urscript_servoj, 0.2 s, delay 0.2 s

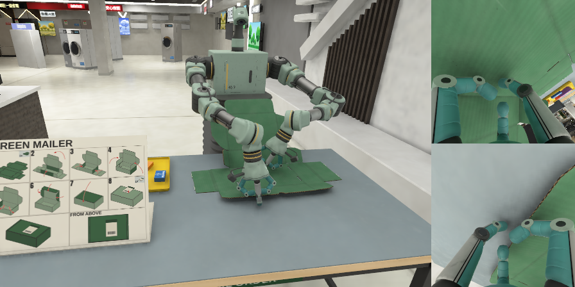R joints 78 7 -89 36 -117 77 20, 705 -87 15, 21 14 -97, -96 22 -18, 10, tips 0 1 146, 17 9 109, -17 10 108. L joints 69 27 -84 95 -117 74 18, 488 2 17, -3 -47 -88, 90 -39 17, 11, tips 0 -2 145, 16 -9 108, -17 -10 108. Torso joints 326. Base. Camera 1437 -387 553, -90 18 -39, 19 98 2
servoj([1.3690, 0.1194, -1.5613, 0.6285, -2.0357, 1.3440, 0.3448]) # right
rq_move(237) # right
set_thumb([0.000, 0.001, 0.146]) # right
set_index([0.017, 0.009, 0.109]) # right
set_middle([-0.017, 0.010, 0.108]) # right
servoj([1.2003, 0.4722, -1.4695, 1.6559, -2.0360, 1.2930, 0.3063]) # left
rq_move(236) # left
set_thumb([0.000, -0.002, 0.145]) # left
set_index([0.016, -0.009, 0.108]) # left
set_middle([-0.017, -0.010, 0.108]) # left
set_torso([0.326])
set_base([0.000, 0.000, 0.0000])

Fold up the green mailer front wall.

servoj([1.3694, 0.1318, -1.5686, 0.6569, -2.0316, 1.3723, 0.3507]) # right
rq_move(238) # right
set_thumb([0.000, 0.000, 0.147]) # right
set_index([0.016, 0.009, 0.108]) # right
set_middle([-0.016, 0.010, 0.108]) # right
servoj([1.1833, 0.4657, -1.4796, 1.6358, -2.0388, 1.2851, 0.2970]) # left
rq_move(237) # left
set_thumb([0.000, 0.000, 0.147]) # left
set_index([0.017, -0.009, 0.109]) # left
set_base([0.000, 0.000, -0.0003])
